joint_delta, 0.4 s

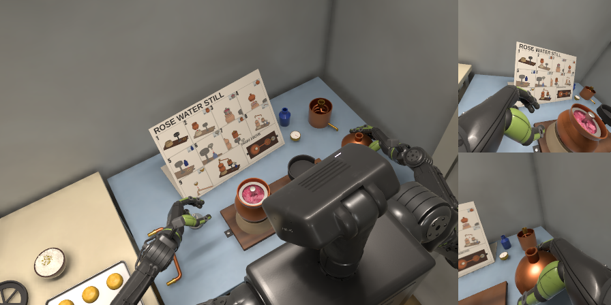R joints -18 32 26 89 87 -35 0, 431 -458 92, 53 58 -62, 80 -59 12, 96, tips 14 -9 124, 23 101 126, 3 105 125, -14 101 121, -28 100 105. L joints 41 61 -73 115 30 -15 96, 442 99 176, 1 -81 -58, -100 0 -1, 32, tips 15 -23 124, 23 -70 125, 6 -70 125, -10 -40 66, -21 -39 59. Torso joints 468. Base. Camera -159 243 1274, 54 -23 -81, -49 -87 -9

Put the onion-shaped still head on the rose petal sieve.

R454535492668401475682485t500537502i496482503m502483500r503491501l500500500 L499500501500499500500500t500500500i500501500m500500501r500500500l500500500 B500500500
